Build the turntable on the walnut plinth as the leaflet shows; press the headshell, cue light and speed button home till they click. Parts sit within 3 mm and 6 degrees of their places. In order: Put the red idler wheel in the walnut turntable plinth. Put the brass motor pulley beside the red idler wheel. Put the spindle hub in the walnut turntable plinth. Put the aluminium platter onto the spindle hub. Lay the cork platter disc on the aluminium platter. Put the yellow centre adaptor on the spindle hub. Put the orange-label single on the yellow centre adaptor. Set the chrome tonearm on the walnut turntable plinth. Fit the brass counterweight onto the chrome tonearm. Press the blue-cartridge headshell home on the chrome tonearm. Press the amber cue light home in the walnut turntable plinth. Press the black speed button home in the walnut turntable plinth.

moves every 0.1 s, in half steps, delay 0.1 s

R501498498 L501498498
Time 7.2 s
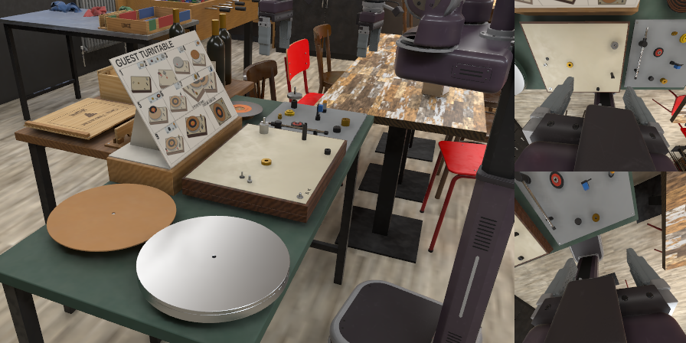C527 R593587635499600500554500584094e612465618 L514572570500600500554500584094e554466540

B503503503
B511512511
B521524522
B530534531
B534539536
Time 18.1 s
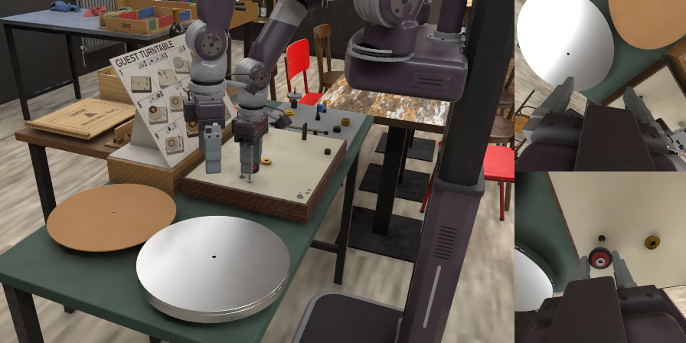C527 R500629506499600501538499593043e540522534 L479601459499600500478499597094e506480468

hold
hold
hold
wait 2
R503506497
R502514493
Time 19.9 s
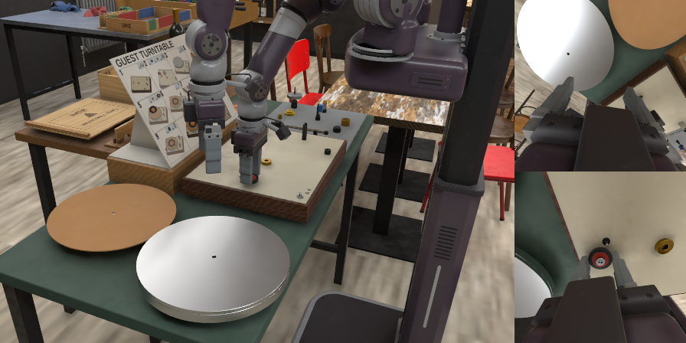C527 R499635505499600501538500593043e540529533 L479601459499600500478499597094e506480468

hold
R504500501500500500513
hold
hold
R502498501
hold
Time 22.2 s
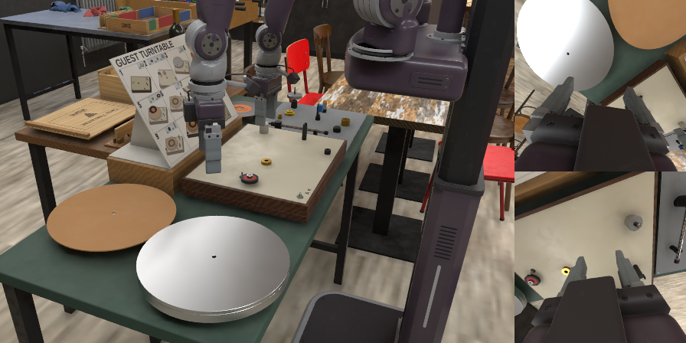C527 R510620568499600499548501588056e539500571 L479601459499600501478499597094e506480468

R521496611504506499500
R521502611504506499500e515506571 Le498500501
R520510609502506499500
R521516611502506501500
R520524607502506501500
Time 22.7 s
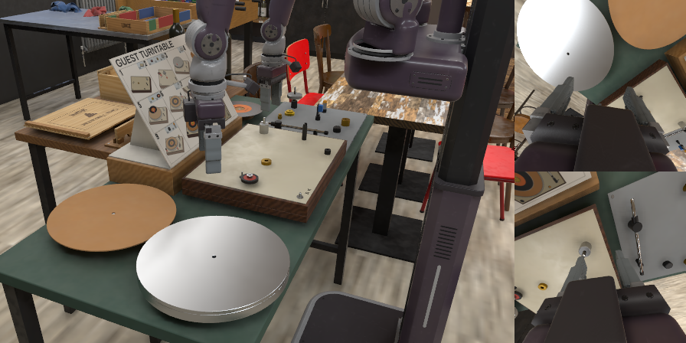C527 R514621597499600500552500585056e542500591 L479601459499600501478499597094e506480468

R519532605502506499500
R521538604502506499500
R521542604
R520542602502504501500
R519540599502506501500
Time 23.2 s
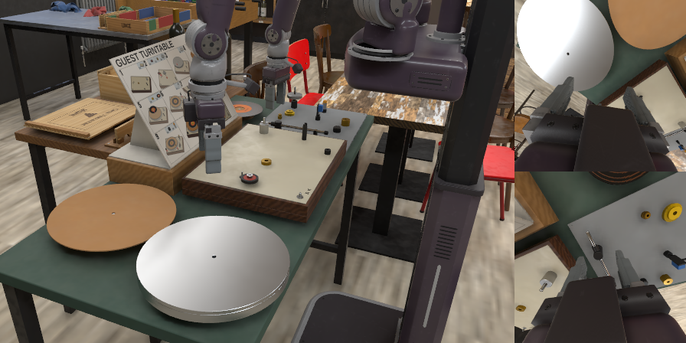C527 R519630625499600500556501583056e545510610 L479601459499600501478499597094e506480468

R518538595502506499500
R517534583502504499500
R514528569502504501500
R511520551
R508514535
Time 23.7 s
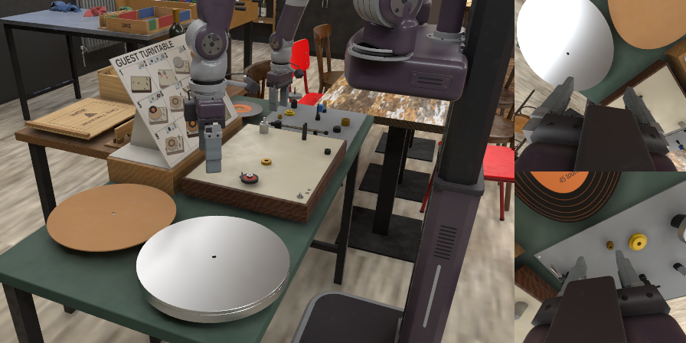C527 R523640649499600500560501580056e550523625 L479601459499600500478499597094e506480468

R504506520
hold
hold
R502498499500502500500
hold
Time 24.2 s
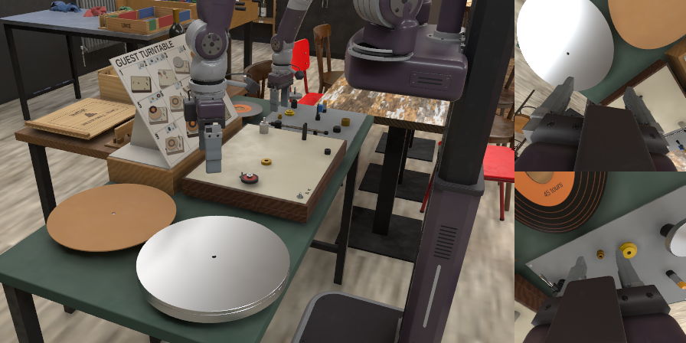C527 R524642654499600501560500580056e551526627 L479601459499600500478499597094e506480468

hold
R502516499500500500478
R499532498
R499536498
R500532500
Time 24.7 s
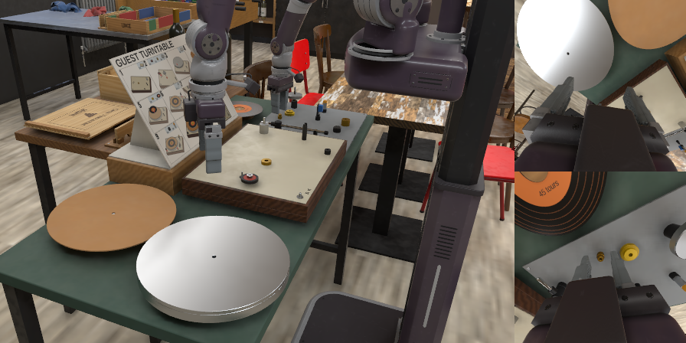C527 R524646654500600500561500579034e551532627 L479601459499600500478499597094e506480468

R502518499
hold
hold
hold
L502498499
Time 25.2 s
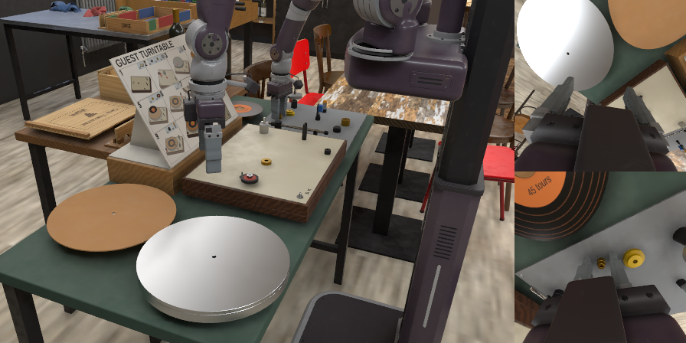C527 R524650654499600500561500580034e551534627 L479601459499600500478499597094e506480468

hold
hold
R502498499500500500466
hold
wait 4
R500476492
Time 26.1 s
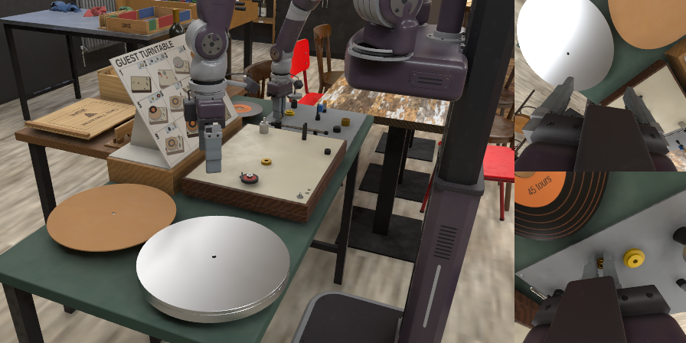C527 R524650654499600500561500580014e550534627 L479601459499600500478499597094e506480468

R497456478500502500500
R491448448500504500500
R484450419500504500500
R480452406500504500500
R482454405498506499500
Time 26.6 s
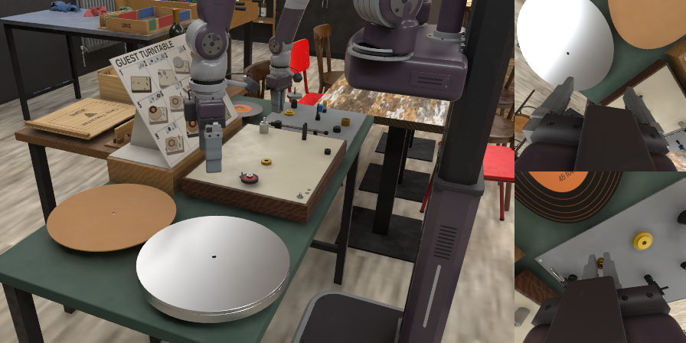C527 R521640643499600501562500578014e548522621 L479601459499600500478500597094e506480468

R482454405498506499500
R480454406498504501500
R482456405498504501500
R481456403498506501500
R481456403498506499500
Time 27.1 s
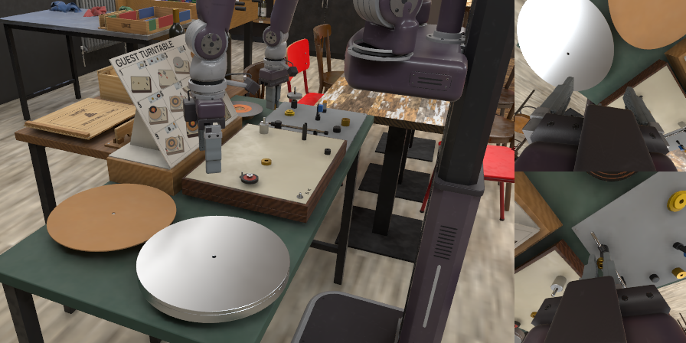C527 R516628617499600502566499575014e542508604 L479601459499600500478499597094e506480468

R481460403498504499500
R480470399498504501500
R480482398498506501500
R480492398496506501500
R479500396496506501500
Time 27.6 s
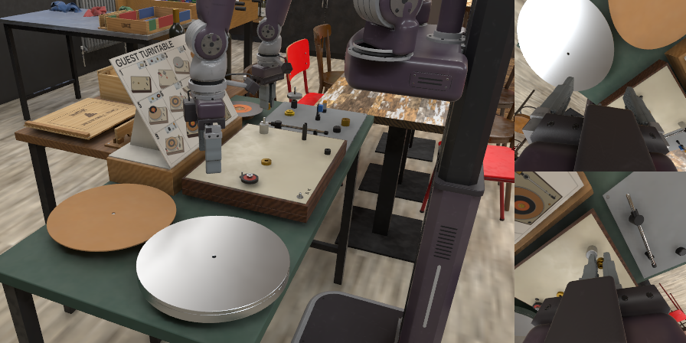C527 R510619590499600502570499572014e540499585 L479601459499600500478499597094e506480468

R480506398
R479508396498504501500
R481510395498506501500
R481510395498506501500
R480510398496506501500
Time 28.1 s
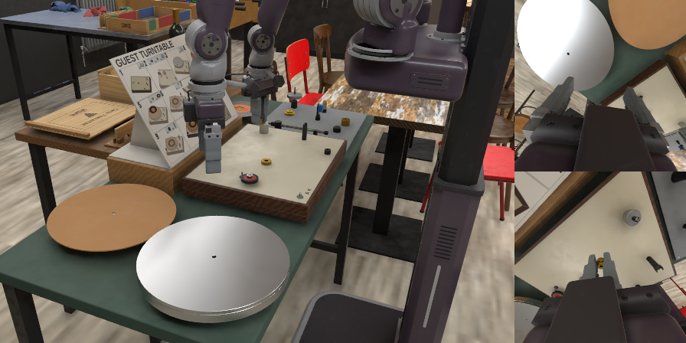C527 R504621559500600501573500568014e537504563 L479601459499600500478499597094e506480468

R479510396496506501500
R479510396498504501500
R480510398499504502500
R480510399499506502500
R481510403498506501500
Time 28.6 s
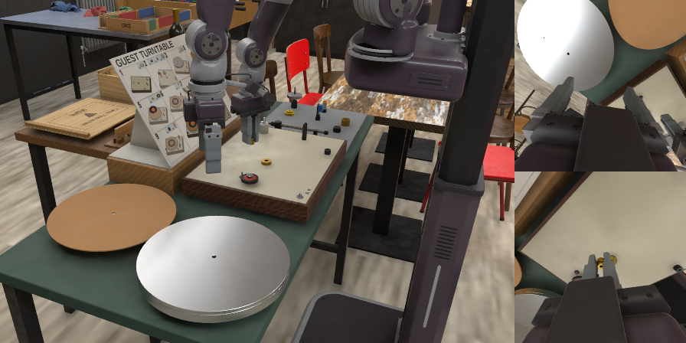C527 R498624533500600501576500565014e536511549 L479601459499600500478499597094e506480468

R485508417496504501500
R489510435
R492516459498502501500
R498520480
R500512492
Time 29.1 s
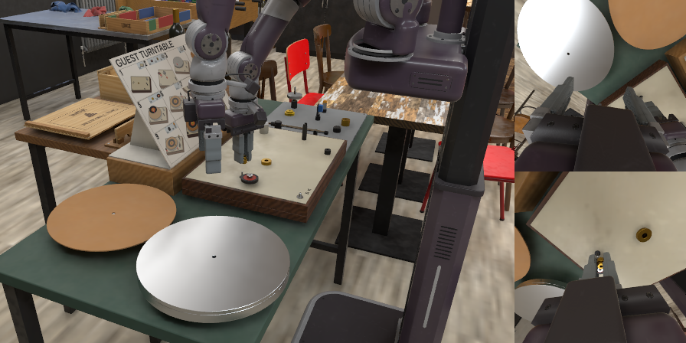C527 R494628513500600500579500562014e537521539 L479601459499600500478499597094e506480468

R501502498499500502500
hold
R502498501
hold
hold
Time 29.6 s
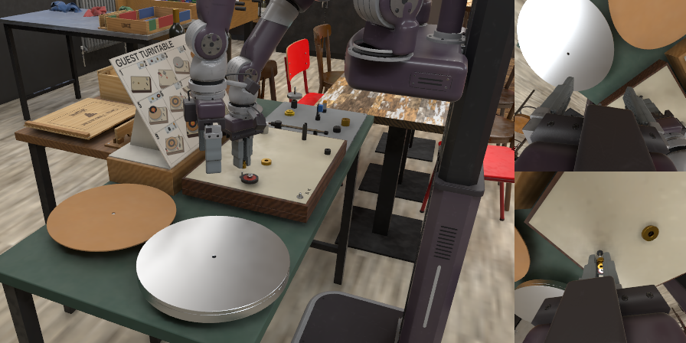C527 R494630512499600499579501562014e537523538 L479601459499600500478499597094e506480468

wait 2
R501508502
R499518502
R501520502
R503514503
R502506501
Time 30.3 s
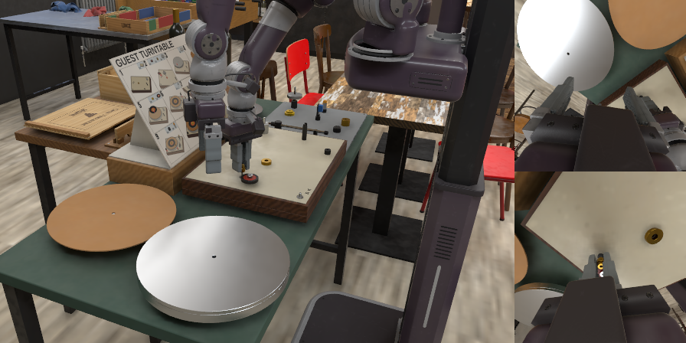C527 R493633512499600499579501562014e536527538 L479601459499600500478499597094e506480468

R502502501
hold
hold
hold
R502506501
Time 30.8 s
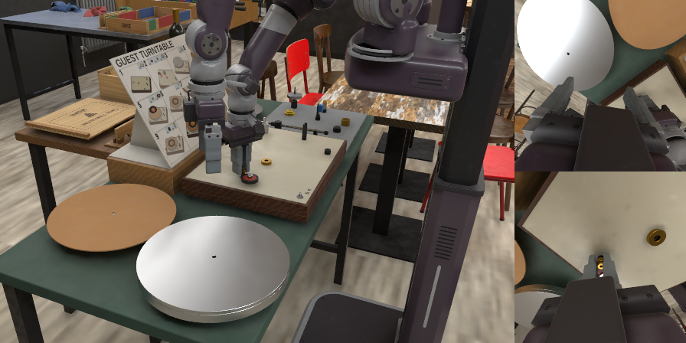C527 R493634512499600499579501562014e536528538 L479601459499600500478499597094e506480468

R502514501
R502512501
hold
hold
R503502503500500500514
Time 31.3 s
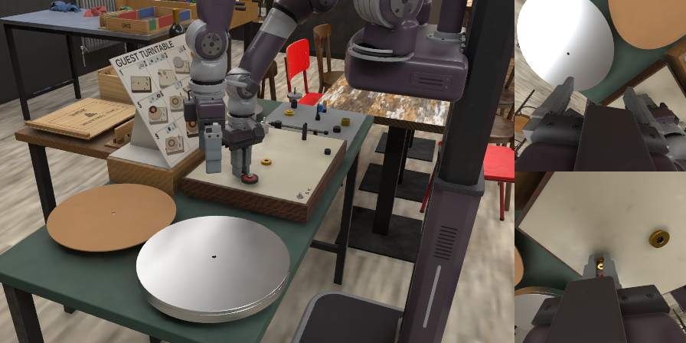C527 R493636512499600499579501562014e536530538 L479601459499600500478499597094e506480468

hold
R502500501
hold
hold
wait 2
R504472507500500500540
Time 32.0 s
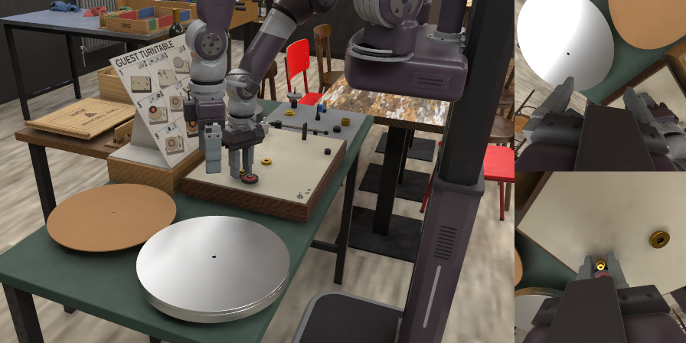C527 R493637513499600499579501562028e536530538 L479601459499600500478499597094e506480468

R507446517500498500540
R512428540500496500540
R519424563500494500500e512416538 Le499502498
R526444586500494500500
R532472599501492498500
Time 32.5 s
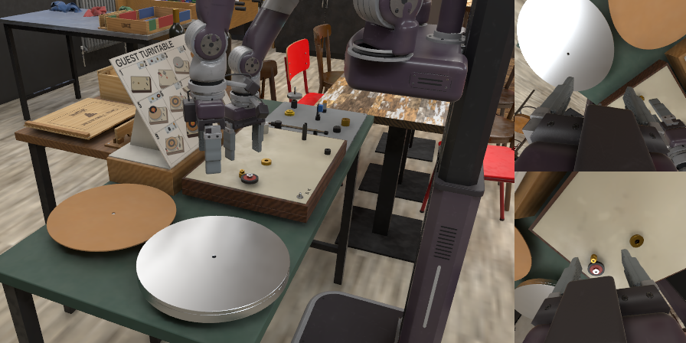C527 R495623520498600499577502564076e537514543 L479601459499600501478499597094e506480468

R532488607501490498500
R533496609502490499500
R533498609502492499500
R535498609504492499500
R535498609504490499500
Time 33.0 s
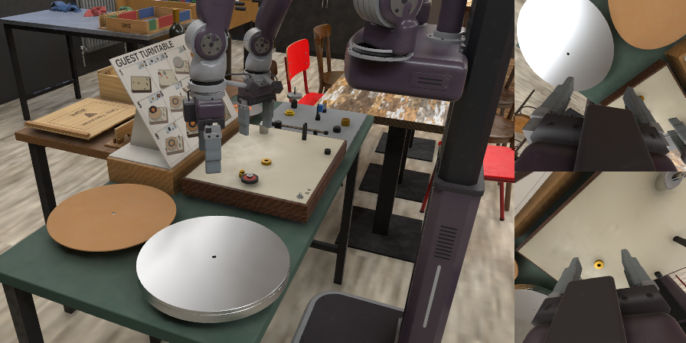C527 R503620549498600498572502570076e539503559 L479601459499600501478499597094e506480468

R533500609502490499500
R532500607501490498500
R534500611502490499500
R535498610502492499500
R535498609502492499500
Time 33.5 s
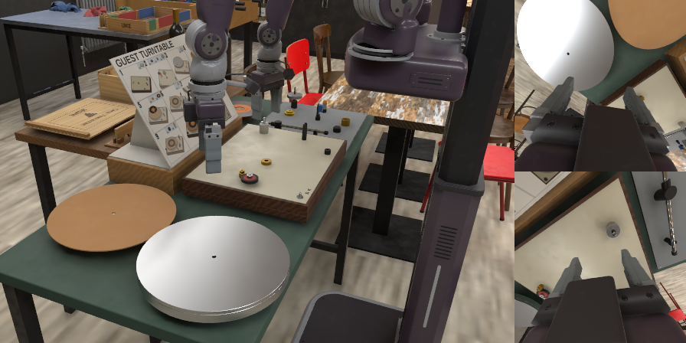C527 R512620581499600499564502577076e541499582 L479601459499600501478499597094e506480468

R535500609502490499500
R533502609502490499500
R532504607502490499500
R533504609502490499500
R533506609502492499500
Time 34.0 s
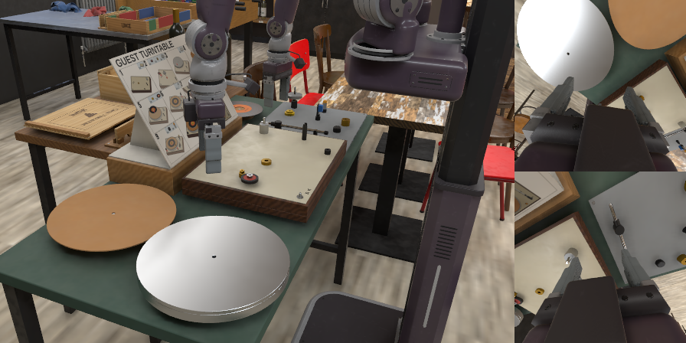C527 R519620607499600499558502581076e545499598 L479601459499600501478499597094e506480468

R533506609504492499500
R535506609504490499500
R534506607502490499500
R533506609502490499500
R533506609502490499500
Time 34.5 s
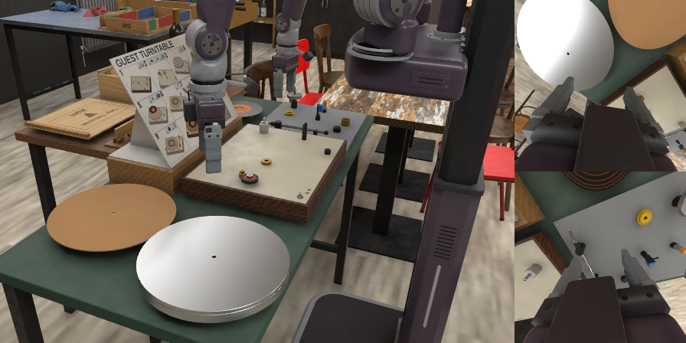C527 R527622636499600499551501586076e552503617 L479601459499600501478499597094e506480468

R532506607502492499500
R532506607502492501500
R532506605502490501500
R530506600502490499500
R529506587502492499500
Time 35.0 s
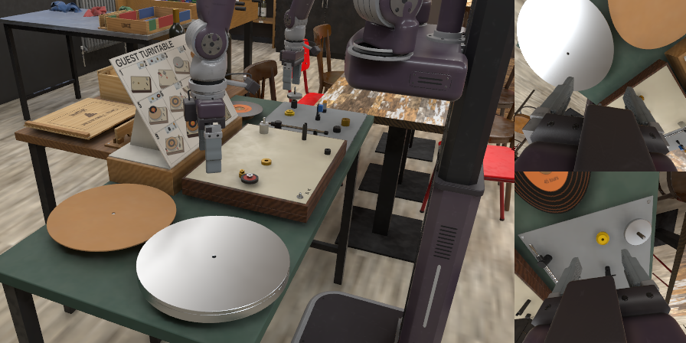C527 R535624665499600499543501590076e560511632 L479601459499600500478499597094e506480468

R524504572502494499500
R519502555502496499500
R513502536
R506500519502498499500
R504498505
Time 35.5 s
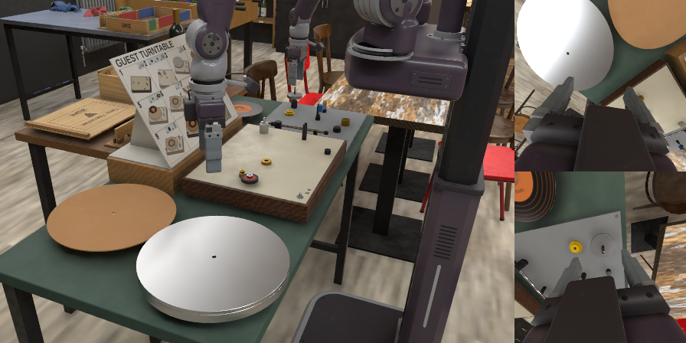C527 R540625683499600499538501592076e565519640 L479601459499600500478499597094e506480468

hold
hold
hold
R502520499502500501500
R501540498504502501500
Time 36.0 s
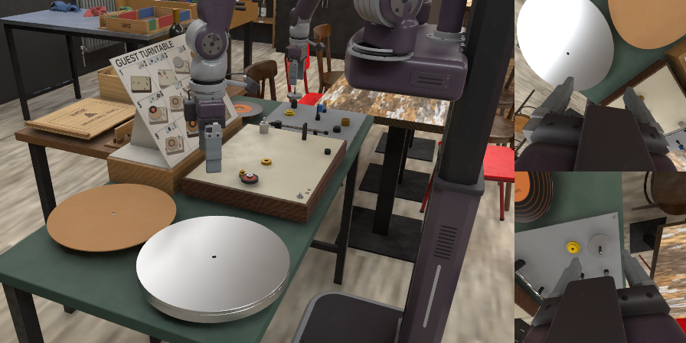C527 R541627684499600501538500593076e565521641 L479601459499600500478499597094e506480468

R501550496
R501550498
R502546499
R502538499
R501522498
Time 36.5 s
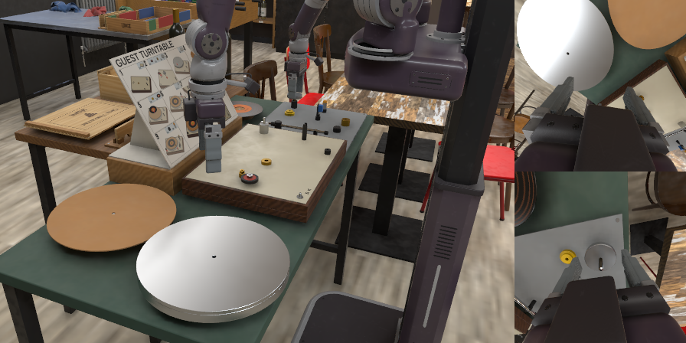C527 R541639684499600501538499592076e565531641 L479601459499600500478499597094e506480468

hold
hold
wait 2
R502498499
R502498499501500502460
R502498499501500502460
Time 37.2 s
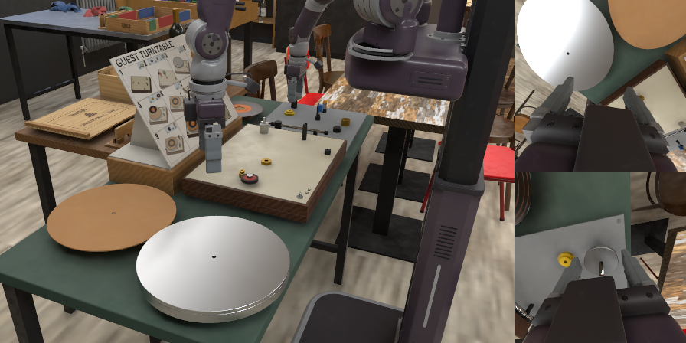C527 R541641683499600502539499592076e565533641 L479601459499600500478499597094e506480468

R502498499500500500460
R501498498500500500490
R501498498500500500490
R501498498500500500490
hold
hold
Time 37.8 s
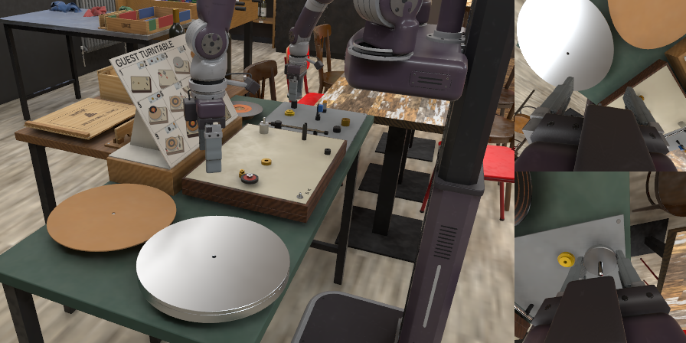C527 R541641683499600502539499592057e565533641 L479601459499600500478500597094e506480468

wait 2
R502472499
R500446494
R496430472
R491430442
R483442417
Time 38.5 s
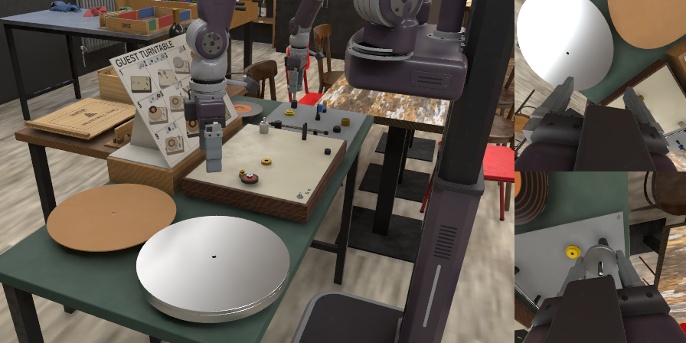C527 R540630680499600503539498592057e564523640 L479601460499600500478500597094e506480468

R481460403
R479468396e479450446
R481470395498498499500
R481470397
R481470395
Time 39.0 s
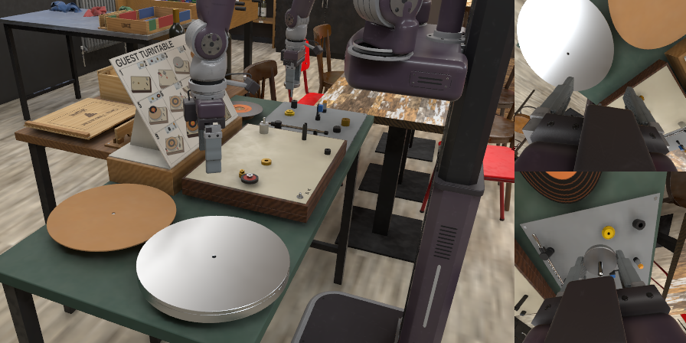C527 R535621653499600503538498592057e559506626 L479601459499600500478500597094e506480468

R481472397
R481472397
R481472397496500499500
R480472398
R481476397
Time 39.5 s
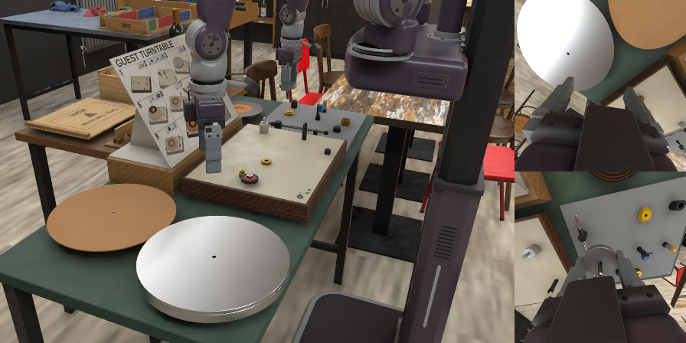C527 R529614625500600502538499592057e554494610 L479601459499600500478499597094e506480468

R481480395
R480486393
R481490395
R480494393
R480498391
